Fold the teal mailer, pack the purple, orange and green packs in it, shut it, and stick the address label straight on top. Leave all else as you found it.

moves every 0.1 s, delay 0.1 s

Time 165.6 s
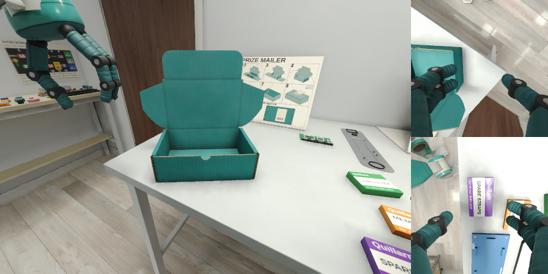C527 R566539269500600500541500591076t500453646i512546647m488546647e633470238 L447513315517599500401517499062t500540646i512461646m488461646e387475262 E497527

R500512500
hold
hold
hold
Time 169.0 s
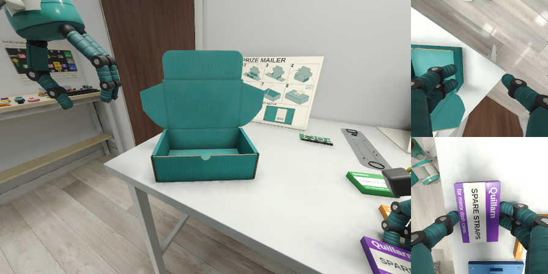C527 R567558270500600500544500590054t500464646i512535647m488534646e632481239 L447513315517599500401517499062t500540646i512461646m488461646e387475262 E497527

R500494499t500512498i500491499m500492499
R500487500t500512498i500490498m500491499
R500481501
R496474505500496500500
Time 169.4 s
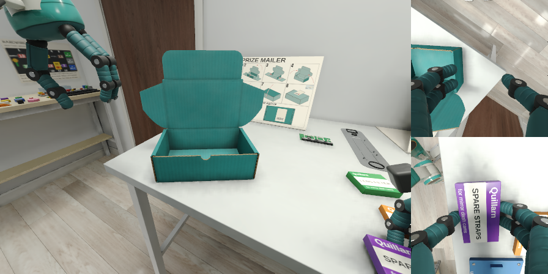C527 R567554269500600500544500590051t500466645i512534647m488534646e633478239 L447513315517599500401517499062t500540646i512461646m488461646e387475262 E497527

R491469509500490500500
R484466516500482500500
R478467522500475500500
R474472527500472499500
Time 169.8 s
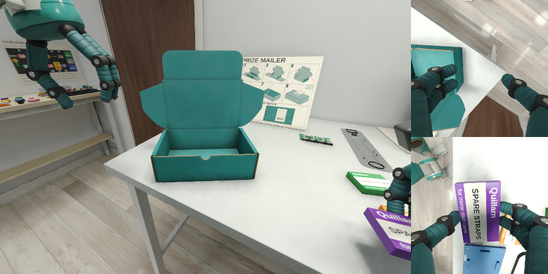C527 R563543274500600500530500595051t500466645i512534647m488534646e631475243 L447513315517599500401517499062t500540646i512461646m488461646e387475262 E497527

R472478530500472499500
R470485533500471500500
R468491535500471500500e468504536
R467495537500471500500
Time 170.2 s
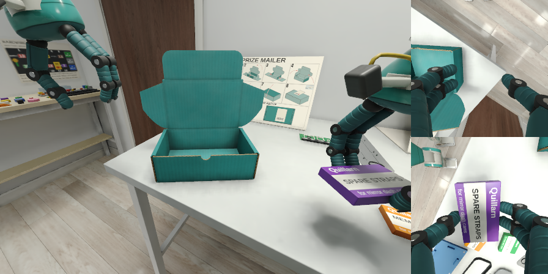C527 R552532286500600500487500599051t500466645i512534647m488534647e620477259 L447513315517599500401517499062t500540646i512461646m488461646e387475262 E497527

R467495537501471500500
R468495537501471500500
R468495537501471500500
R467496537501471500500
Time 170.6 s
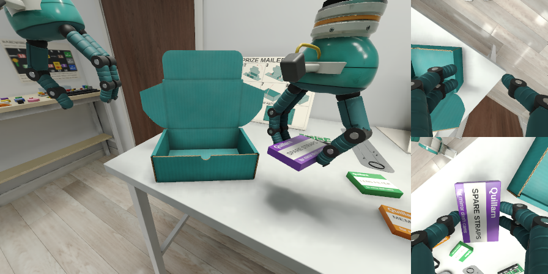C527 R537530303500600499447501585051t500466645i512534647m488534647e605479273 L447513315517599500401517499062t500540646i512461646m488461646e387475262 E497527

R467495537501471500500
R467495537501471500500
R467496536501471500500
R466500531501471500500
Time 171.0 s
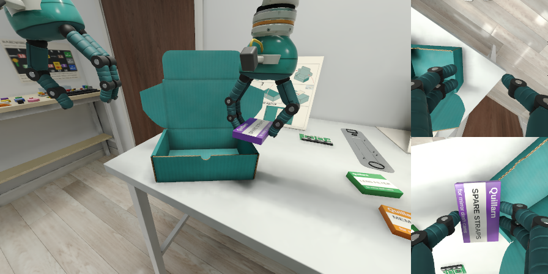C527 R523528319500600499416500554051t500466645i512534647m488534647e587478282 L447513315517599500401517499062t500540646i512461646m488461646e387475262 E497527

R464505524501471500500
R463511514501473500500
R464514507501476500500
R473512503501482500500
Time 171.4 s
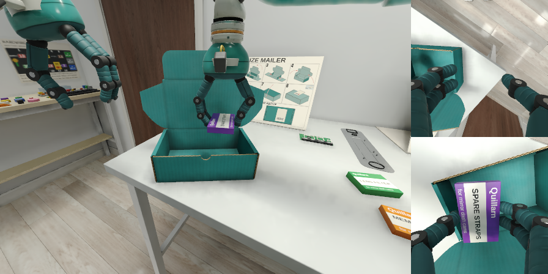C527 R508530330500600499401500515051t500466645i512534647m488534647e567477287 L447513315517599500401517499062t500540646i512461646m488461646e387475262 E497527

R483507501501489500500
R492503500501495500500
hold
hold
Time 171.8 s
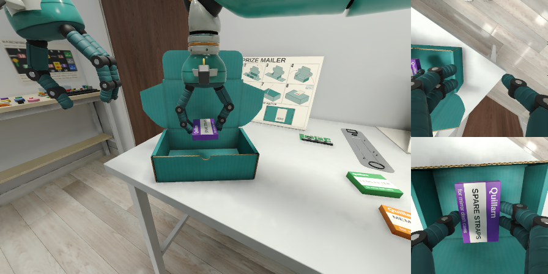C527 R499534331501600500400501496051t500466645i512534647m488534647e559478287 L447513315517599500401517499062t500540646i512461646m488461646e387475262 E497527

R501507501500500501500
R500516501
R500527502500499500500
R499534502
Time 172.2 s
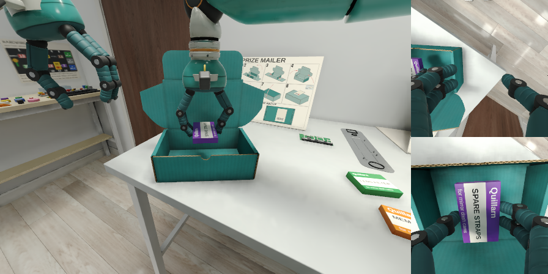C527 R499537331500600500400500495051t500466645i512534647m488534647e559480287 L447513315517599500401517499062t500540646i512461646m488461646e387475262 E497527

R500532502
R500525501
R500520500e498506499
R500519500
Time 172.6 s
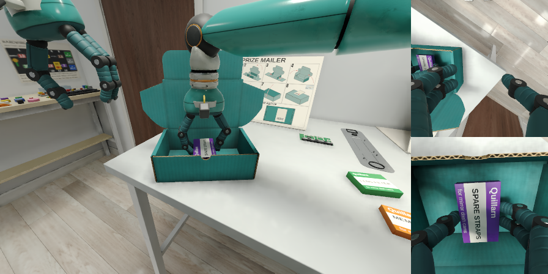C527 R499550332500600500400500495051t500466645i512534647m488534647e557487286 L447513315517599500401517499062t500540646i512461646m488461646e387475262 E497527

R500515500
R499512500
R500507500
hold
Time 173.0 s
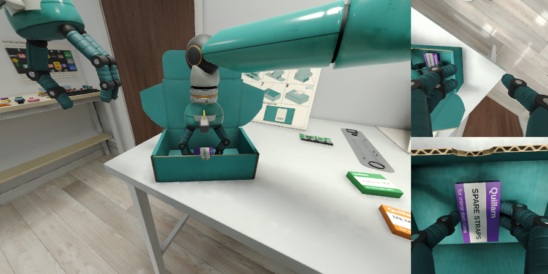C527 R499557332500600500400500495051t500466645i512534647m488534647e556489285 L447513315517599500401517499062t500540646i512461646m488461646e387475262 E497527

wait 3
R501501500
hold
hold
Rt500506499i500495499m500495499 L501499502497497498500
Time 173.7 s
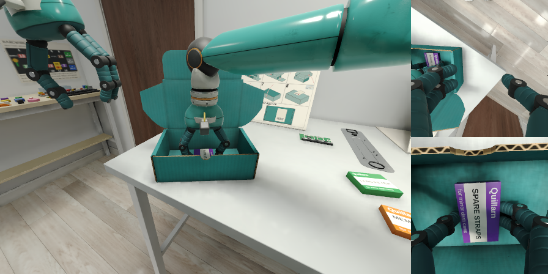C527 R499557332500600500400500495051t500466645i512534646m488534647e556490285 L447513315517599500401517499062t500540646i512461646m488461646e387475262 E497527

R500500500t500499500i500499500m500499500 L501498504494494495500
R500494500t500498500i500501500m500502500 L502496505492491493500
R500484500t500498500i500503500m500503500 L502495506491489491500
R500468499t500497500i500504500m500504500 L503495507490488491500
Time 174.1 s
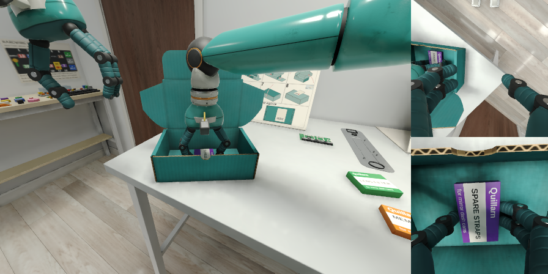C527 R499557332500600500400500495054t500464646i512534647m488534647e556489285 L447512316523597494403523489062t500540646i512461646m488461646e388476263 E497527

R500457498t500492500i500508500m500508500 L503496507489488491500
R501453498500501500500t500490500i500509500m500509500 L502496506489488491500
R504455497500503500500 L502496506490489491500
R513466493499509500500 L502496506490489491500
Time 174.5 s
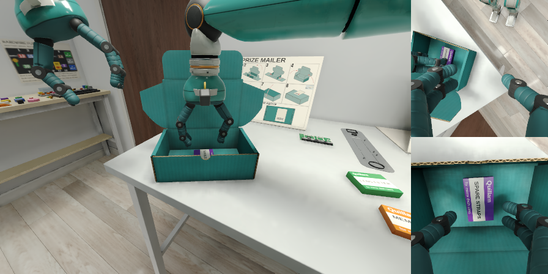C527 R499540331500600501400500495068t500457646i512542647m488542647e559481287 L449510319539591485411532468062t500540646i512461646m488461646e390477265 E497527

R524478489499515500500t500499500 L502496506489488491500
R535491484499522500500e540497496 L503496506489488490500
R541499481499526500500e547500492 L504496506490488490500
R544503480500528500500 L503496506490488491500
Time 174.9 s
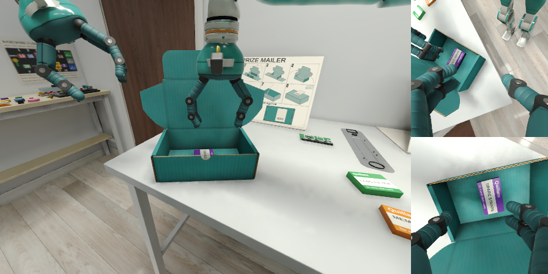C527 R509529326500600500401500517075t500453646i512545646m488545647e571477286 L450508321554581479423537448062t500540646i512461646m488461646e392480266 E497527

R544503480499529500500 L502496506490489491500
R545503480499529500500 L502496506489489491500
R545503480499529500500 L503497506489488491500
R544503480499529500500 L503497506490488491500
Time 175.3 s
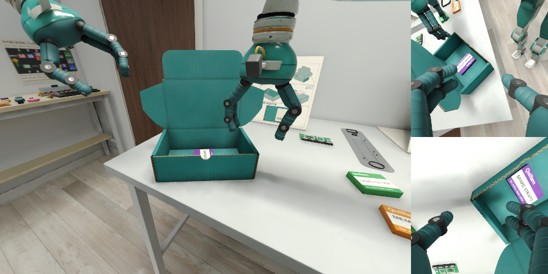C527 R531531316500600500420500560075t500453646i512545646m488545647e597479278 L452505324570568477442536427062t500540646i512461646m488461646e393483266 E497527

R544503480499529500500 L502496505490488491500
R545503480500529500500 L502496505489488491500
R545503480500529500500 L503496506489488491500
R544503480499529500500e536489467 L503497505490489490500
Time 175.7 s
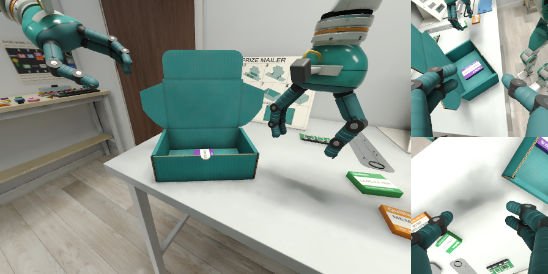C527 R548532308500600501449500586075t500453646i512545646m488545647e610479269 L453503326581556481458531415062t500540646i512461646m488461646e393486265 E497527

R544503480499529500500 L503497505490489490500
R544503480499528500500 L503496505490488491500
R543505479499528501500 L503496505489488491500e493508491
R539511478500529500500 L503496505489488491500
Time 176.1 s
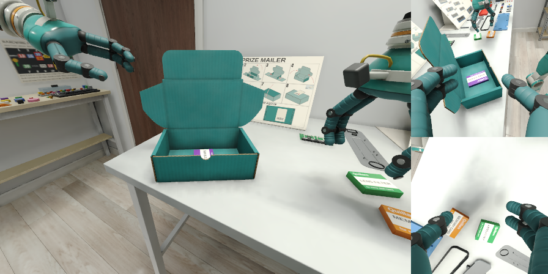C527 R567533299500600500490500600075t500453646i512545646m488545647e625474253 L454501329591541488478521405062t500540646i512461646m488461646e391491263 E497527

R534518477500528500500 L503496506490488491500
R528524477499527500500 L504497509490489491500
R524524479499524500500 L506495515490489491500
R517519484500517500500 L510493527493492494500
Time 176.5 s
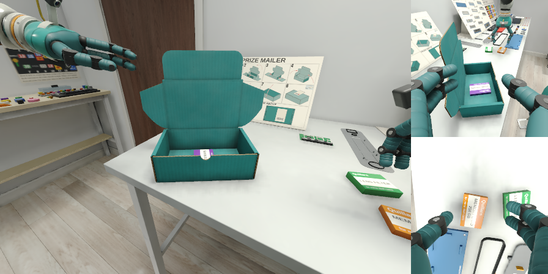C527 R582540289500600500532500595075t500453646i512545646m488545647e634468238 L456499332596527499497507400062t500540646i512461646m488461646e389495259 E497527

R510512490500511500500 L512492536496496497500
R505506496500505500500 L511494532
L507497522500499499500
R500500500500500500500 L503498510
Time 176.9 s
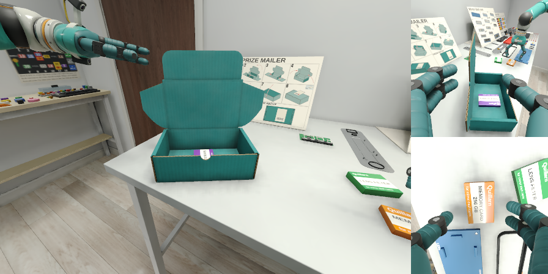C527 R587546284500600500549500587075t500453646i512545646m488545647e635467232 L460496345598521504505500400062t500540646i512461646m488461646e399492268 E497527

R499499499 L501499503
hold
hold
hold
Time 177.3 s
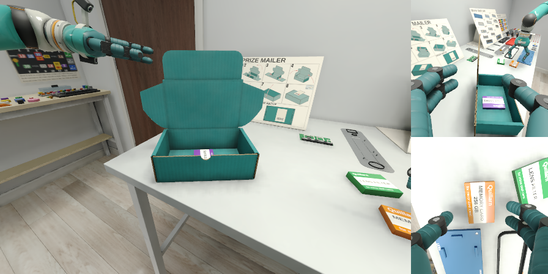C527 R587546284500600500549500587075t500453646i512545646m488545647e636467232 L461496348598520505505500400062t500540646i512461646m488461646e403490270 E497527

hold
L499499500
hold
hold
L500500501
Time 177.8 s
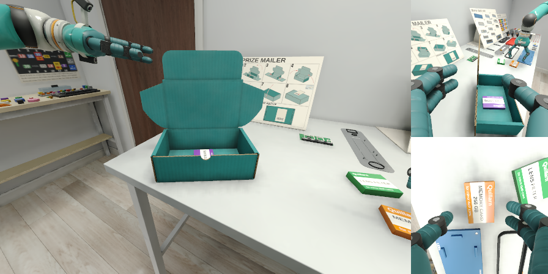C527 R587546284500600500549500587075t500453646i512545646m488545647e636466232 L461496348598520505505500400062t500540646i512461646m488461646e402490270 E497527

hold
L500500500
R501503500
R501509501
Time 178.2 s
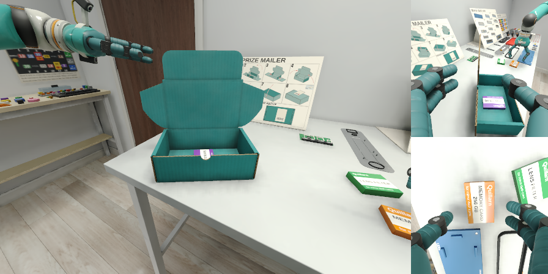C527 R587546284500600500549500587075t500453646i512545646m488545647e636466232 L461496348598520505505500400062t500540646i512461646m488461646e403490270 E497527

R502514501
R502518500
R502518500
R501518500
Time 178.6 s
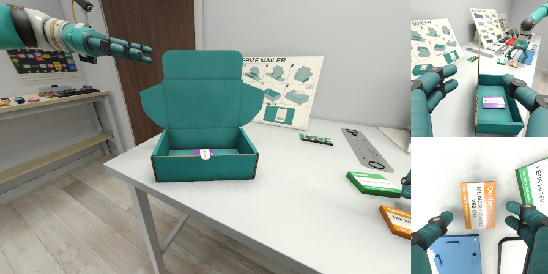C527 R588552284500600500549500587075t500453646i512545646m488545647e635469233 L461496348598520505505500400062t500540646i512461646m488461646e403490270 E497527

R500516500
R499513500
R499509500
hold
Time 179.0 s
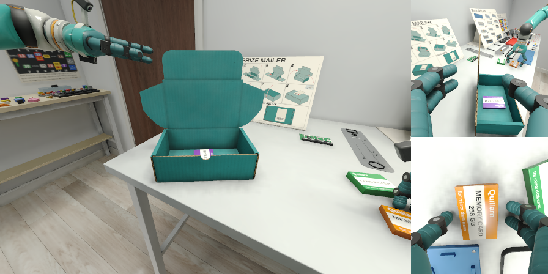C527 R588558284500600500549499587074t500453646i512545646m488545646e635474234 L461495348598520505505500400062t500540646i512461646m488461646e403490270 E497527

hold
hold
Rm500501501
R500504499t500505500i500495500m500494500
R500502499
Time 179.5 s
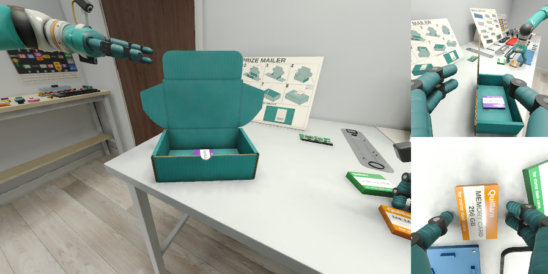C527 R588558284501600501549499587075t500454645i512545646m488545646e635474234 L461496348598520505505500400062t500540646i512461646m488461646e403490270 E497527

Ri500495500
R500501500t500505500i500495500m500495500
Rt500505500i500495500m500495500
Rt500505500i500495500m500495500
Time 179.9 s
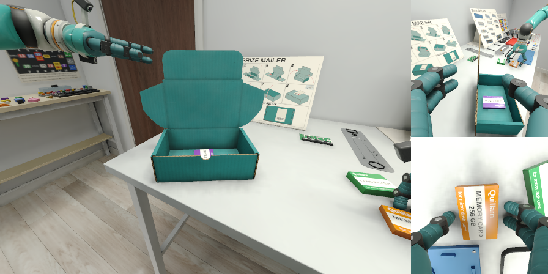C527 R588558284500600500549500587067t500457645i512541646m488541646e635474234 L461496348598520505505500400062t500540646i512461646m488461646e403490270 E497527

Rt500505500i500495500m500495500
Rt500505500i500495500m500495500
Rt500505500i500495500m500495500
Rt500505500i500495500
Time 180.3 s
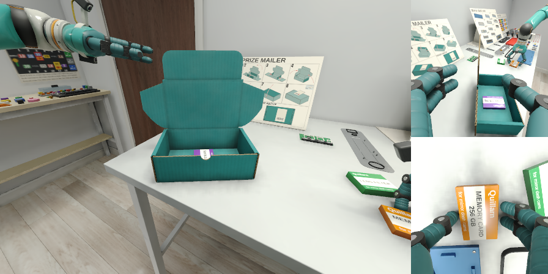C527 R588558284500600500549500587057t500462645i512536646m488537646e635474234 L461495348598520505505500400062t500540646i512461646m488461646e403490270 E497527

Rt500505500i500495500m500496500
Rt500505500m500496500
R501500500t500499500i500501500m500496500
R501497500t500503499i500498500m500499500
R501491500t500507499i500495500m500497500
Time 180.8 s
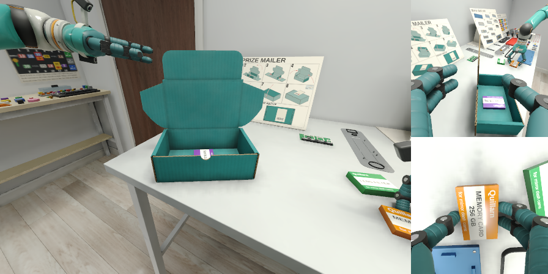C527 R588558284500600500549500587051t500465646i512533646m488533646e635474234 L461496348598520505505500400062t500540646i512461646m488461646e403490270 E497527

R500483500t500513498i500492499m500494499
R497476502500497500500i500492499m500492499
R493470507500492500500t500512498i500490498m500491499
R487467514500485500500m500490499
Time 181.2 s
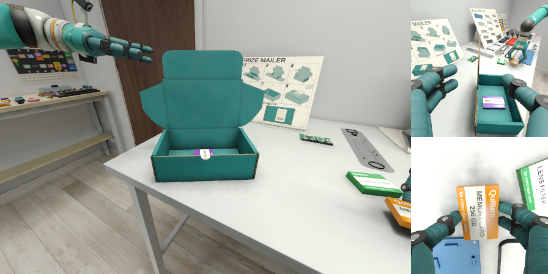C527 R587551285500600500548500588049t500467645i512533647m488533646e635470233 L461495348598520505505500400062t500540646i512461646m488461646e403490270 E497527

R479466521500477500500e491499522
R471469525500472500500e486505532
R466475526500471499500e481511537
R461483526500471499500e476514541
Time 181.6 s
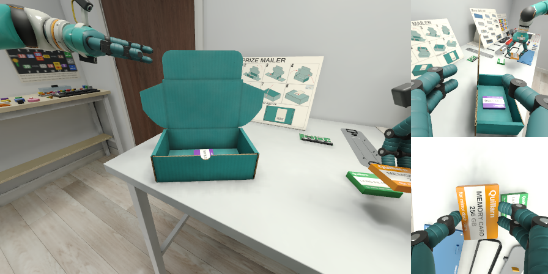C527 R579537293500600500518500598049t500467645i512532646m488532647e632469241 L461495348598520505505500400062t500540646i512461646m488461646e402490270 E497527

R457489525500471500500
R455496524500471500500
R454495525501470500500
R453495525501470500500
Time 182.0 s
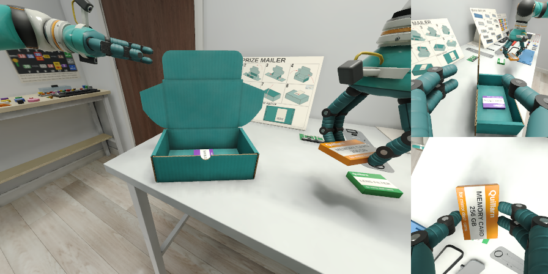C527 R561532304500600500474500597049t500467645i512532646m488532647e620475259 L461496348598520505505500400062t500540646i512461646m488461646e403490270 E497527

R453496525500471500500
R453496525500471500500
R454495525501470500500
R454495524501470500500
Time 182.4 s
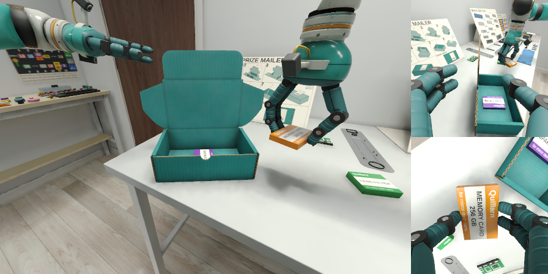C527 R541530315500600499435500576049t500467645i512532646m488532647e602478275 L461496348598520505505500400062t500540646i512461646m488461646e403490270 E497527

R454496524501471500500
R453498523501471500500
R453501520501470500500
R455507514501471500500
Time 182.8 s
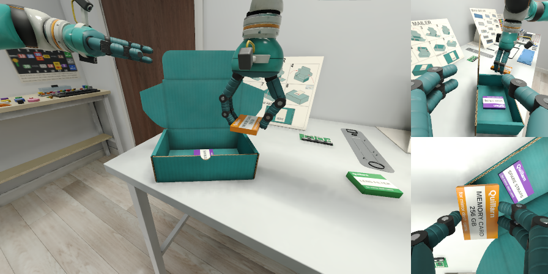C527 R520528326500600500409500541049t500467645i512532646m488532647e581477284 L461496348598520505505500400062t500540646i512461646m488461646e403490270 E497527

R458513508501473500500
R466514504501478500500
R477510502501485500500
R487506501501492500500
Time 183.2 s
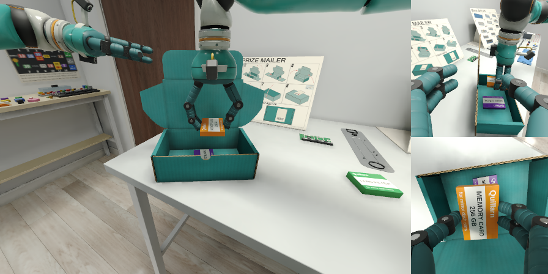C527 R503532330500600500400500502049t500467645i512532646m488532647e563478287 L461496348598520505505500400062t500540646i512461646m488461646e403490270 E497527

R495502500500497500500
hold
R500500500
hold
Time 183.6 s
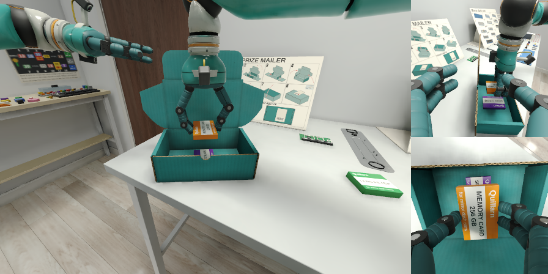C527 R499534331500600500400500495049t500467645i512532646m488532647e559479287 L461496348598520505505500400062t500540646i512461646m488461646e403490270 E497527

R500503500
R500509501
R500518502
R499526502e498510499
R499528502e497511498
